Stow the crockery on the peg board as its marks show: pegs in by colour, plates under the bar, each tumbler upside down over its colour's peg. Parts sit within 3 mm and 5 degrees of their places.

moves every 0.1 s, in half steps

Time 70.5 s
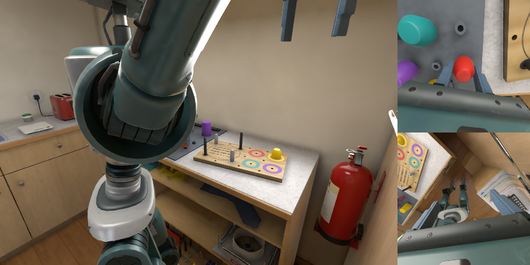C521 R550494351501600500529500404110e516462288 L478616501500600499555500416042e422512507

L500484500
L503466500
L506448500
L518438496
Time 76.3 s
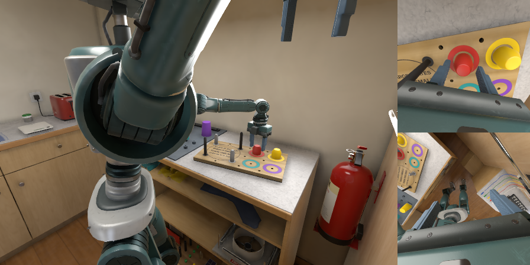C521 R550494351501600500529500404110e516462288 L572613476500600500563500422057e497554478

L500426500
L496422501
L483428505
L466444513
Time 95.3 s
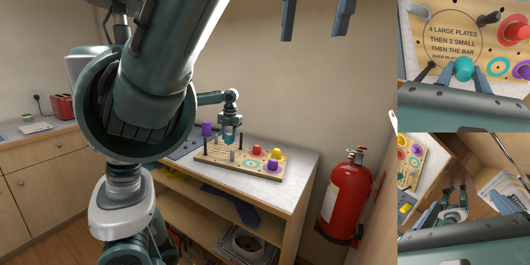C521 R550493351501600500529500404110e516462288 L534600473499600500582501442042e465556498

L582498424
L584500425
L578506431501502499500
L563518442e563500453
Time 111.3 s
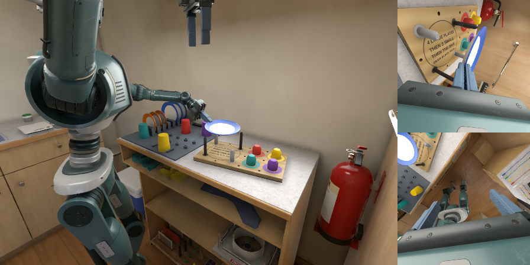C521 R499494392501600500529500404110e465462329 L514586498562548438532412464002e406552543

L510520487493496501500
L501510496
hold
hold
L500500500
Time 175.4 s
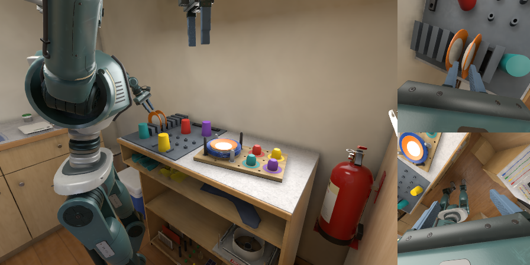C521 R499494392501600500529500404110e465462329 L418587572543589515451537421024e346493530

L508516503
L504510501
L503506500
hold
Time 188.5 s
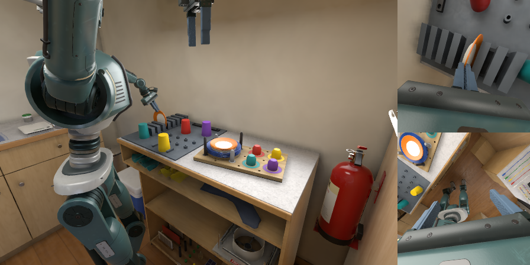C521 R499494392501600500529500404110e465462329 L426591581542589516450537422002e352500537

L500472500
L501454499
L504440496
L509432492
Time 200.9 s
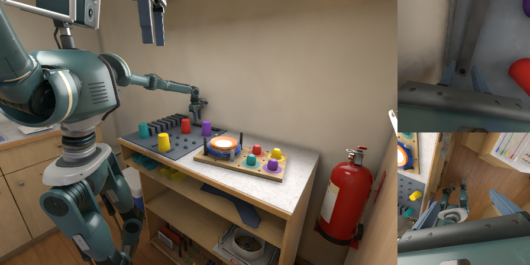C521 R475494373501600500499500400110e423462323 L495613593509599511439514422036e426538554

L500512500
hold
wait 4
L499498501
hold
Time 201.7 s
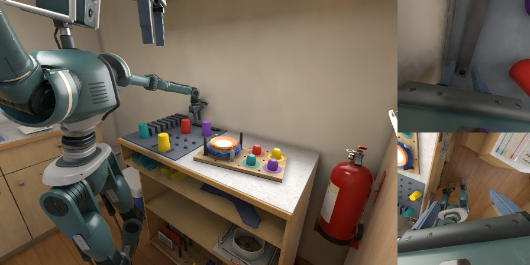C521 R475494373501600500499500400110e423462323 L495614593509599511439514422036e426538553

hold
hold
L501506499
L503514500
L503524500500502500500
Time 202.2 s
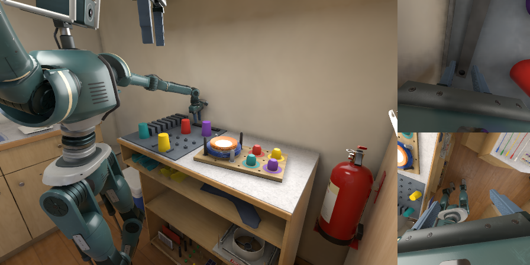C521 R475494373501600500499500400110e423462323 L495615593509599511439514422036e427539553

L503530500
L503532500
L501528499
L500518500
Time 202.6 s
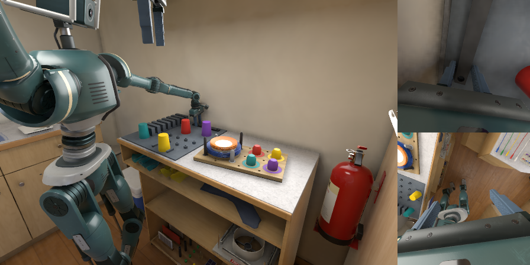C521 R475494373501600500499500400110e423462323 L496621593509599511438514423036e430542551

L500510500
hold
hold
hold
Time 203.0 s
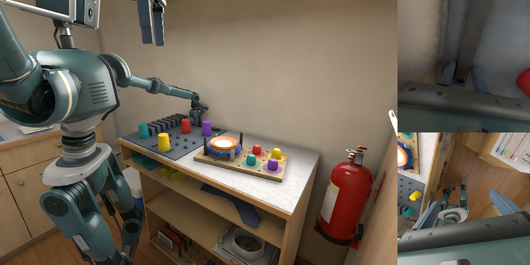C521 R475494372501600500499500400110e423462323 L496622593509599511438514423036e430543550

L499504501500500500464
hold
hold
L501502501
L501496501
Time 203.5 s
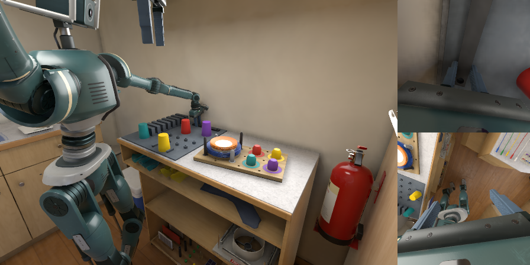C521 R475494372501600500499500400110e423462323 L495622593509599511438514423028e430543550

L500488500
L500468500e491476514
L500446500
L501432496
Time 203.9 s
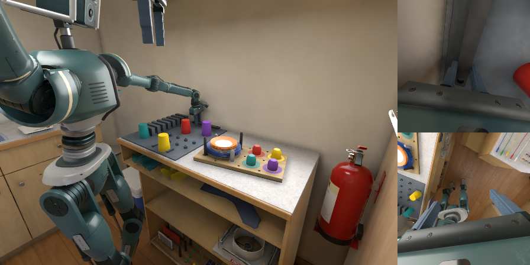C521 R475494373501600500499500400110e423462323 L496616593509599511438514423028e428539553

L502426490500498500500
L505430473500494500500
L508440451500488500500
L511456425499482501500
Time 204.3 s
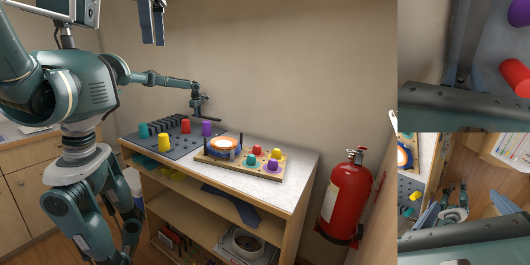C521 R475493373501600500499500400110e423462323 L496602587508599512442514420028e423532556

L513466407497478500500
L516476396499474499500
L516478393500474500500
L516478390499474501500
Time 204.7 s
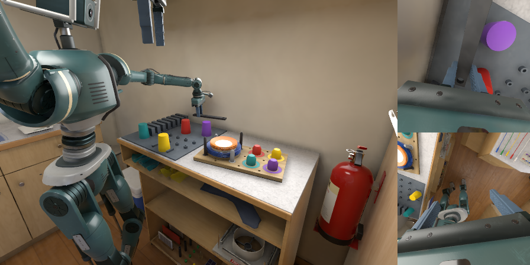C521 R475493373501600500499500400110e423462323 L499596566506599513457515411028e422531556

L516478390499472501500
L518478391500472500500
L518478391500474500500e537508484
L516478390499474499500
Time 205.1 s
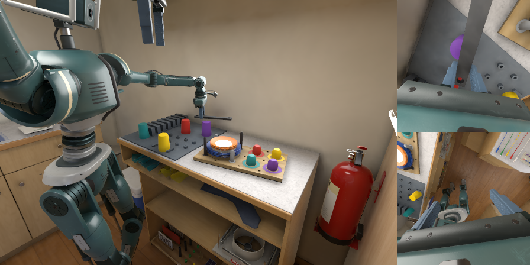C521 R475493373501600500499500400110e423462323 L503591543503599514475515404028e429533554

L516478390499474499500
L516478390500474500500
L518478391500474500500
L518478391500474500500
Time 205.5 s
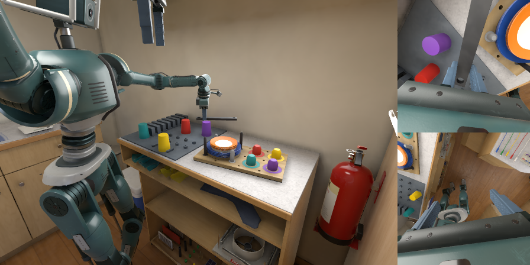C521 R475494373501600500499500400110e423462323 L507587520501599515494515401028e440537547

L515478391500474500500
L515478391500472500500e562508446
L516478390500472500500e563488445
L516482393499474499500e562472446
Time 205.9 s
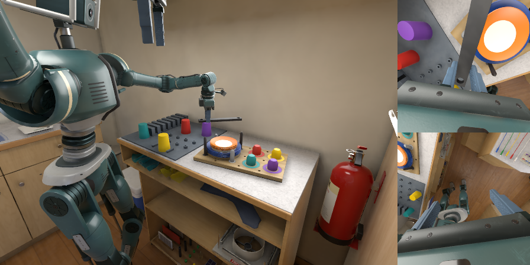C521 R475493373501600500499500400110e423462323 L510582497498599515514515402028e454538535

L516488401499478499500e555468447
L512502420500482500500e542476454
L508522442500486500500
L506540466499490499500
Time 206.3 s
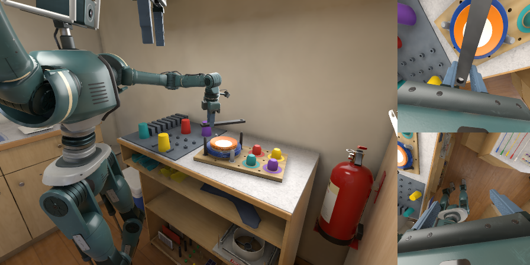C521 R475494372501600500499500400110e423462323 L512582479496599515527515405028e463534525

L503552486
L500548497
L500536500
L500518500
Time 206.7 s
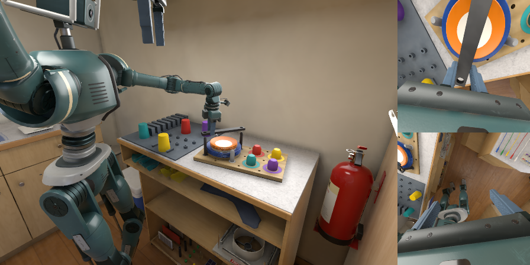C521 R475493373501600500499500400110e423462323 L513592477496599514529515406028e463538523

hold
L500500500500500500500
hold
hold
L501502501
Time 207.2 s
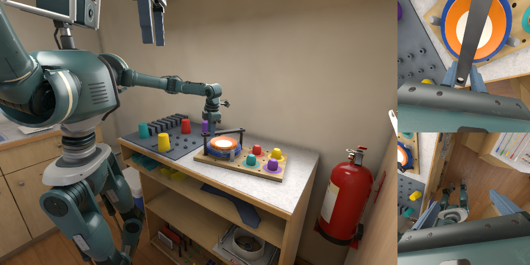C521 R475494373501600500499500400110e423462323 L513593477496599514529515405028e463539523

L501506501501500499500
L503512503
L503516500
L503518500
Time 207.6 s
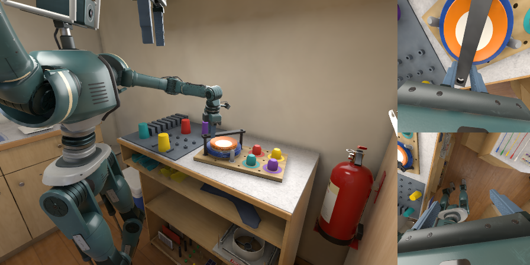C521 R475494373501600500499500400110e423462323 L513596477497599515529515406028e463539523

L500520500
L500522500
L500524500
L500522500
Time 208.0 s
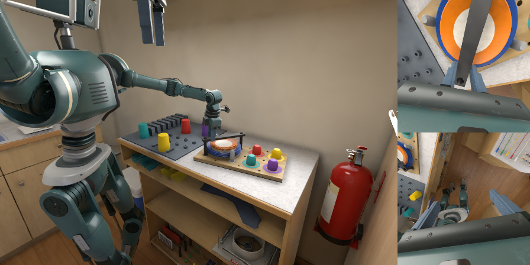C521 R475494373501600500499500400110e423462323 L513600478497599515529515406028e463541522

L500520500
L500518500
L500514500
L500508500
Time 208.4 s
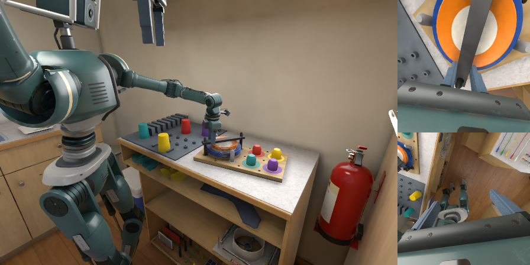C521 R475494373501600500499500400110e423462323 L513604478497599515529515406028e462543522

L500504500
L500502500
hold
hold
L500500500500500500540
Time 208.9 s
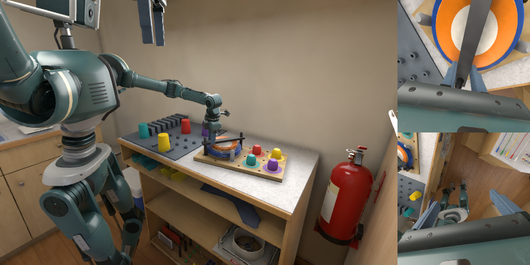C521 R475494373501600500499500400110e423462323 L513604478497599515529515406028e462543522

L500500500500500500540
L500500500500500500540
L500500500500502500536
hold
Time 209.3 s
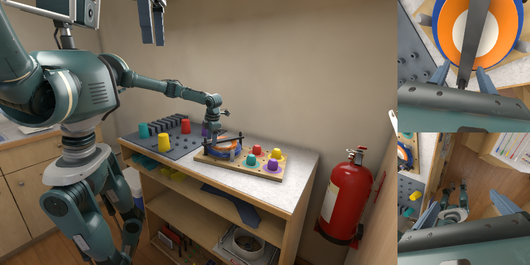C521 R475494373501600500499500400110e423462323 L513604478497599515528515405063e462543522

hold
hold
hold
hold
